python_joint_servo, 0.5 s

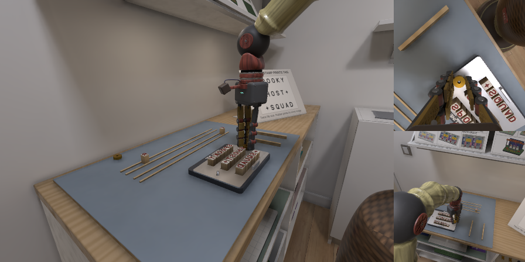R joints -19 -8 32 108 0 49 122, 442 141 54, 0 -1 -100, -98 21 0, 23. Torso joints 91. Camera 68 533 261, 83 -47 -31, -50 -86 -3
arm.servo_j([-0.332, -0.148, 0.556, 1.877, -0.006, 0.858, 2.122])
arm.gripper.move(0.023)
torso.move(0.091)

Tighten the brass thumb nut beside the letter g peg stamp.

arm.servo_j([-0.333, -0.151, 0.556, 1.879, -0.008, 0.852, 2.793])
arm.gripper.move(0.039)
